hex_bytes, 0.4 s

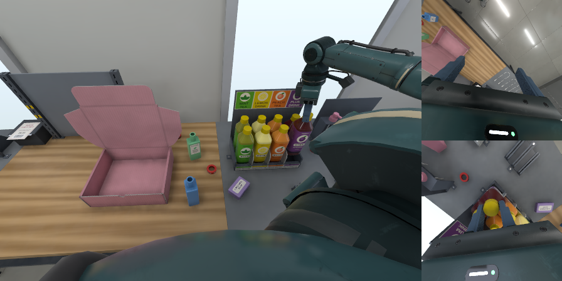R 335 377 488, 18 98 -11, -49 0 -87, 32. L -480 -38 4, 0 100 0, -81 0 -59, 110. Base. Head -36 46. Camera 626, 0 72 70, 100 0 0

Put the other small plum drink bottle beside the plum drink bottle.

78E805A39800800800FF0800800800800800800000800800800800800
